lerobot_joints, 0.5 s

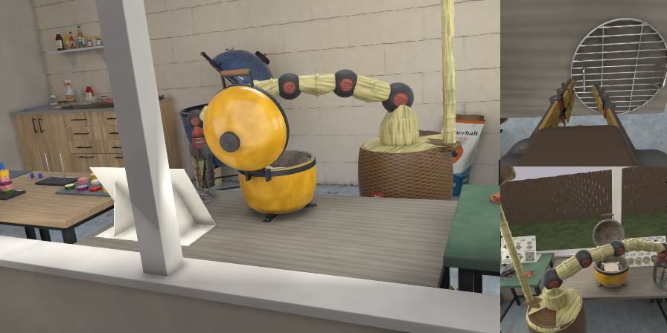R joints 45 68 8 33 0 71 -67, 628 -593 78, 0 1 -100, 37 -93 -1, 40. Torso joints 193. Base. Camera 1833 1170 671, -62 -74 -25, -75 66 -11
{"j1.pos": 44.9, "j2.pos": 68.2, "j3.pos": 7.9, "j4.pos": 33.4, "j5.pos": 0.3, "j6.pos": 70.5, "j7.pos": -66.9, "grip.pos": 30, "t1.pos": 193.1, "forward.pos": 0.0, "left.pos": 0.0, "turn_left.pos": 0.0}

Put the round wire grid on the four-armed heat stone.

{"j1.pos": 44.9, "j2.pos": 71.3, "j3.pos": 8.5, "j4.pos": 32.3, "j5.pos": 0.3, "j6.pos": 67.9, "j7.pos": -67.0, "grip.pos": 30, "t1.pos": 193.1, "forward.pos": 0.0, "left.pos": 0.0, "turn_left.pos": 0.0}
